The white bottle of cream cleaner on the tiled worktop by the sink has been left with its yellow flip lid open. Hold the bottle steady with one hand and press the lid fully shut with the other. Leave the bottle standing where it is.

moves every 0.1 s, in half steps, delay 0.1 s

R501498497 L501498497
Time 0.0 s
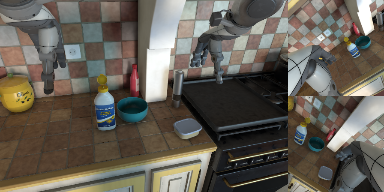C531 R546557383500600500473500596103t509490633i525612635m507613635r489613631e639518363 L455543342500600500527500404104t509510633i525388635m506387635r489387631e396523270

Lt501495501i500497499m500499500
Lt504473505i501484493m500490499r500496499
Lt511435500i503468481m499475495r498487496
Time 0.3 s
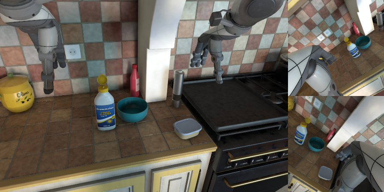C531 R546557383500600500473500596103t509490633i525612635m507613635r489613631e639518363 L455543342500600500527500404104t509507634i525386634m506387635r489387631e396523270

Lt517406480i504464474m499462487r495468484
L504498498t517413466i503474478m498460478r494468482
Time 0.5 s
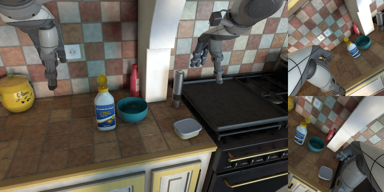C531 R546557383500600500473500596103t509490633i525612635m507613635r489613631e639518363 L455543342500600500527500404086t515470638i527366624m506370633r488378629e396523270

Li501487487m499477485r494471479
R504498498 Lm499489490r497490492
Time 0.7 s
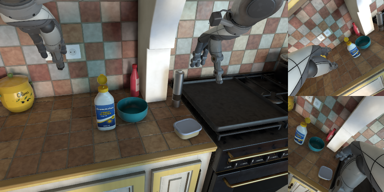C531 R546557383500600500473500596103t509490633i525612635m507613635r489613631e639518363 L455543342500600500527500404048t526411616i528351612m505344619r483354615e396523270

Lt502492492i499498498
Lt500504498i493521516m499524515r500512509
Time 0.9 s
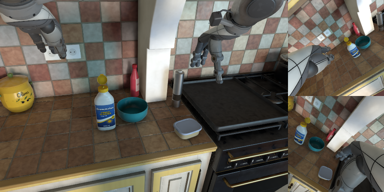C531 R546557383500600500473500596103t509490633i525612635m507613635r489613631e640518363 L455543342500600500527500404038t530398604i528350611m505339614r481348610e396523270

Lt497521497i490558528m499581516r503556520
Lt494542490i492588523m501609480r506598495
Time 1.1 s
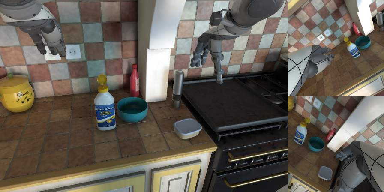C531 R546557383500600500473500596103t509490633i525612635m507613635r489613631e640518363 L455543342500600500527500404026t530398603i524361620m504351624r482354615e396523270

Lt494547485i497571508m503584454r507594455
Li501546498m502537452r506554444
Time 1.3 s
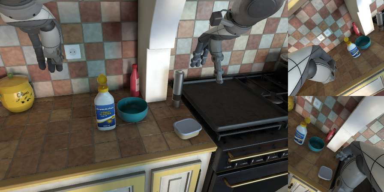C531 R546557383500600500473500596103t509490633i525612635m507613635r489613631e640518363 L455543342500600500527500404000t524429606i517414639m505436618r485426623e396523270

Lt499512487m501507477
Lt499506495m500501492r500501489
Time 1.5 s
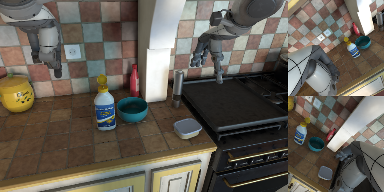C531 R546557383500600500473500596103t509490633i525612635m507613635r489613631e640518363 L455543342500600500527500404000t523448591i518441637m506452586r489457578e396523270

R501500497 Li500504499m500500497r500500496
R497506503500500504500t501503501i500497501m500496500r500496500 L501502508t500501497i500502499
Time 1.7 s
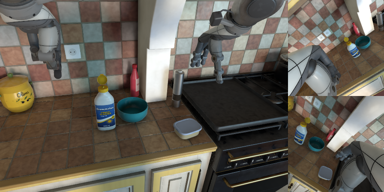C531 R546557383500600500473500596103t509490633i525612635m507613635r489613631e640518363 L455543342500600500527500404000t522451589i518446635m506453581r489457573e396523270

R488514514499502509500t501507501i500493501m500493500r500493500 L502506525
R479526528499504513500t502510500i500490500m500490500r500490500 L501512549503502501500t500500499
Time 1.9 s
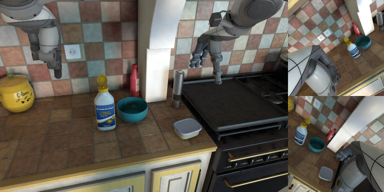C531 R544559384497600500473500596100t509493634i525609636m507609635r489609631e640520363 L455544345500600500527500404000t523452587i519448634m506452581r489457572e397524272

R470536541497506519500t501509500i500491500m500495500r500495500 L501516569504504500500i500501500
R462546549497506523500t500502499i500498499m500495500r500495500 L501520584506504500500i500500501
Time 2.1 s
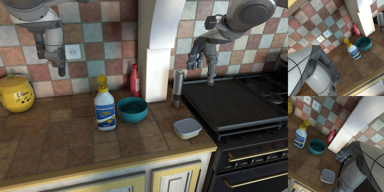C531 R541563389491600498475499597086t510500634i525602636m506604635r489604631e639524364 L455546352500600501526501403000t523452587i519448634m506453581r489457571e398526277

R457550553498508527500t499500500m500499500r500497500 L500524591506502500500
R455550554499508529500t500508501i500496500m500497500 L500524593506502500500
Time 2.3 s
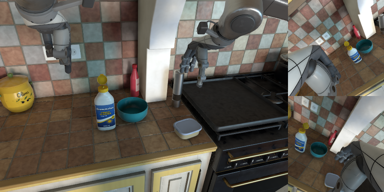C531 R537567393484599498477499597085t510500634i525601636m506603635r489603631e638526365 L455548360500600502525502403000t523452587i519448635m506453581r489457571e399527280

R455550554499508529500t500502500i500498500 L501524595506504500500
R453552553497508529500t500507501i500496501m500498500 L501524595507504501500
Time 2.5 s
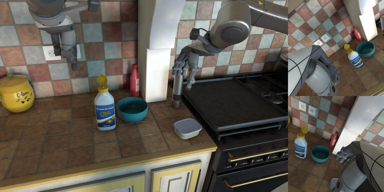C531 R531572400474596497480497598081t511503634i525600635m506602635r489601631e637532366 L455551371501600504524503403000t523452587i519449634m506453581r489457571e401530286

R452552551497508529500t500497499i500501500 L501524595509502501500
R452552551499508529500 L499524596509502501500
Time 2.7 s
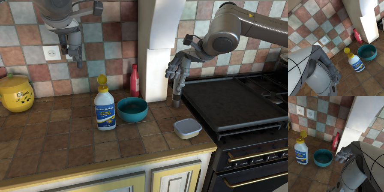C531 R524580407461592496484497599078t511505634i525599636m506600635r489601631e634542368 L455554385501600506523505403000t523452587i519449634m506453581r489457571e405534295

R450552552499508529500 L499524594509504501500
R449552550499508529500 L500526593
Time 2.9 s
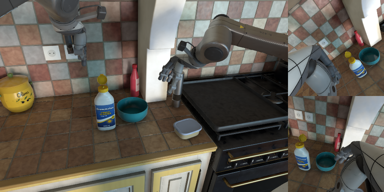C531 R518585413452588497487497599081t511502634i525600636m506600635r489601631e631549369 L454557395501600508521507403000t523452587i519449634m506453581r489457571e409536301

R449554550499508529500 L501526595508502499500
R448554550497508529500 L499528596508504499500
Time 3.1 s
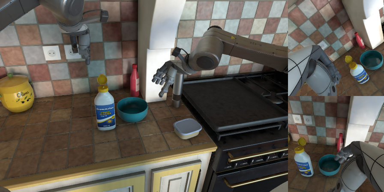C531 R513590417446584497490497599082t511502633i525600636m506600635r489601631e629552369 L454560403501600508521508402000t523452587i519449634m506453581r489457571e411537304

R446552547497508529500 L499528594509504501500
R444552543499510529500 L500530593509502501500e554528555
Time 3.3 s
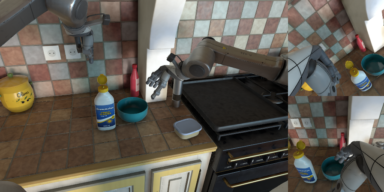C531 R506597425435576497493498600082t511502633i525600636m506600635r489601631e622562369 L454564417502599511519510402000t523452587i519449634m506453581r489457571e418540312

R442552542499510529500 L500530593509502501500
R442550538499508529500 L499532590507502501500
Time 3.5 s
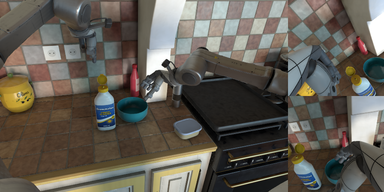C531 R499603430428569499497498600082t511502633i525600636m506600635r489601631e616569368 L454568428502599513518512402000t523452587i519449634m506453581r489457571e424542318

R444546532498508527500 L499532581507502501500
R447540524499508524500 L501530569509502501500
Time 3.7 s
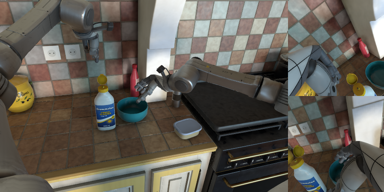C531 R494607433423563499498499600082t511502633i525600636m506600635r489601631e613572368 L454571435502599513517513402000t523452587i519449634m506453581r489457571e428543321

R452532516500508520500 L500526556
R462522507500506515500 L499524539506502500500
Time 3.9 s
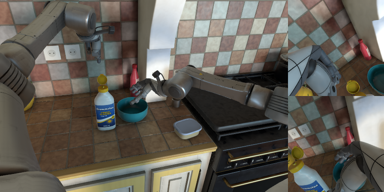C531 R487612436417556501501500600082t511502633i525600636m506600635r489601631e604579366 L454575444502599516516515402000t523452587i519449634m506453581r489457571e436544327

R470514502500504511500 L502522525
R480508498501504508500 L501516513
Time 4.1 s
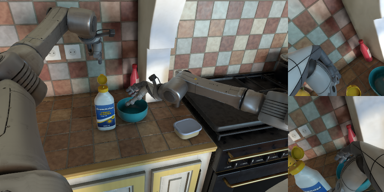C531 R483613437415552502503500600082t511502633i525600636m506600635r489601631e601581365 L454578448503599517515516403000t523452587i519449634m506453581r489457571e439545329

R488504497500502506500 L502510504503500501500
L502504499
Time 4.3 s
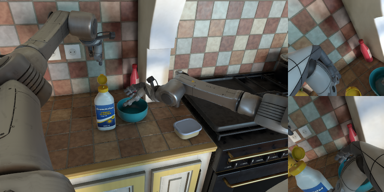C531 R482614437414551503503500600082t511502633i525600636m506600635r489601631e600582365 L454579448503598517515517403000t523452587i519449634m506453581r489457571e440545329

R498498496
R500498496
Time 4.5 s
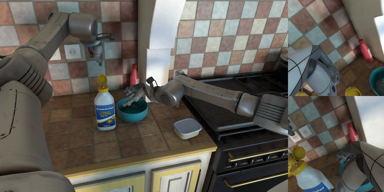C531 R481614437413550503503500600082t511502633i525600636m506600635r489601631e599583365 L454580449503598518515517403000t523452587i519449634m506453581r489457571e440546330

hold
hold
hold
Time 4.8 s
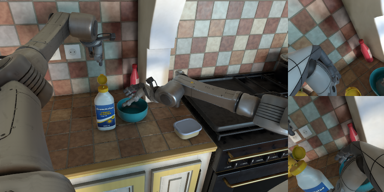C531 R481614437413550503503500600082t511502633i525600636m506600635r489601631e599583365 L454580449503598518515517403000t523452587i519449634m506453581r489457571e440546330

R502496495
R503496492 L503496492
R503496492
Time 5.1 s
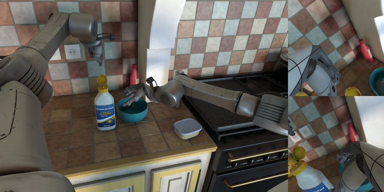C531 R481614437413550503503500600082t511502633i525600636m506600635r489601631e599583365 L454580449503598518515517403000t523452587i519449634m506453581r489457571e440546330

R501496493
L502496495
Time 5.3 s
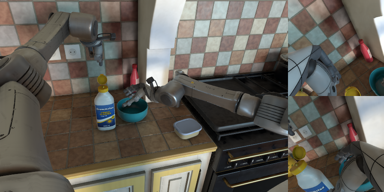C531 R481614436413550503503500600082t511502633i525600636m506600635r489601631e599583365 L454579448503598518515517403000t523452587i519449634m506453581r489457571e440546329

hold
hold
R493500494 L501502497
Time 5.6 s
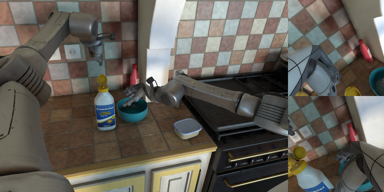C531 R481614436413550503503500600082t511502633i525600636m506600635r489601631e599583365 L454579448503598518515517403000t523452587i519449634m506453581r489457571e440546329

R480504493t500502500m500499500 L499506498
R466510492t501506501i500496500m500496500r500496500 L499512498
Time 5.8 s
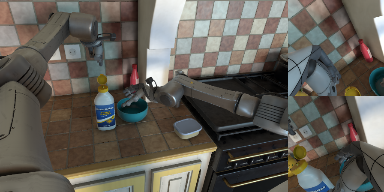C531 R480614436413550503503500600082t511502633i525600636m506600635r489601631e598583365 L454580448502598518515517403000t523452587i519449634m506453581r489457571e440546329

R455516491t501507501m500495500r500495500 L501518497
R450518491t501506500i500495500m500495500r500495500 L503522497
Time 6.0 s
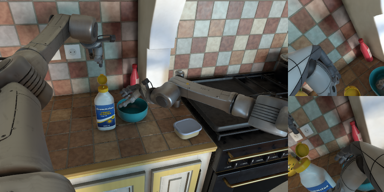C531 R474617436413550503503500600074t511506634i525597636m506597635r489598631e592583364 L454582449503598518515517403000t523452587i519449634m506453581r489457571e440547329

R448516490500502500500i500495500m500495500r500495500 L503520497
R454514489t500503500i500495500m500495500r500495500 L502518495
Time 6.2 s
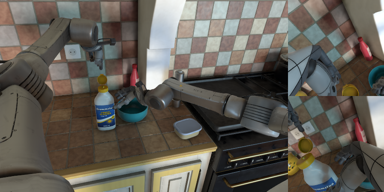C531 R468619435413550503503500600069t512509634i525595636m506594635r489595631e585583363 L454585449503598518515517403000t523452587i519449634m506453581r489457571e440548329

R460512489t501504500i500495500m500495500r500495500 L502518495
R470508491t501504500i500495500m500495500r500495500 L502518495
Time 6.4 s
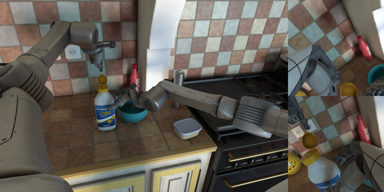C531 R465620435413550503504500600065t512510634i525592636m506592635r489593631e583583363 L454587449503598518515517403000t523452587i519449634m506453581r489457571e440549329

R479506491t501504500i500495500m500495500r500495500 L503516497
R490504491t501504500i500495500m500495500r500495500 L503512497
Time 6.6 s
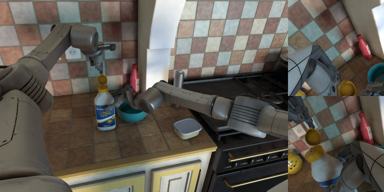C531 R461621435413550503504500600060t512513634i525589636m506589635r489590631e578583362 L453589448503598518515517403000t523452587i519449634m506453581r489457571e440550329

R497500493t501504500i500495500m500495500r500495500 L505508496
Rt501504500i500495500m500495500r500495500
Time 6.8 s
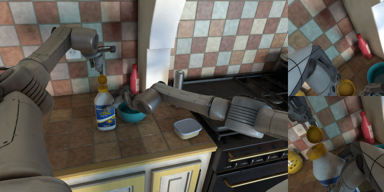C531 R460622434413550503504500600053t513516634i525585636m506585635r489586631e576583361 L454591449503598518515517403000t523452587i519449634m506453581r489457571e440551329

R501496493t501504500i500495500m500495500r500495500 L503500497
Rt500499500i500495500m500495500r500495500
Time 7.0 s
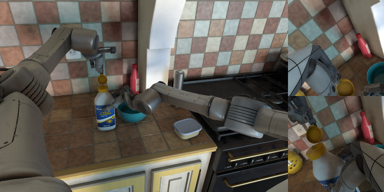C531 R460622434413550503504500600050t513516634i525583636m506583635r489584631e576583361 L454591449503598518515517403000t523452587i519449634m506453581r489457571e440552329

Ri500495500m500495500r500495500
Ri500495500m500500499r499500500
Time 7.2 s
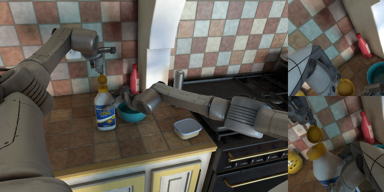C531 R460622434413550503504500600048t513516634i525580636m506581636r489581631e575583361 L454591449503598518515517403000t523452587i519449634m506453581r489457571e440552329

Ri500495500m500501500r500501500
Ri500494500
Rt500507500i500497499m500497500r500499500
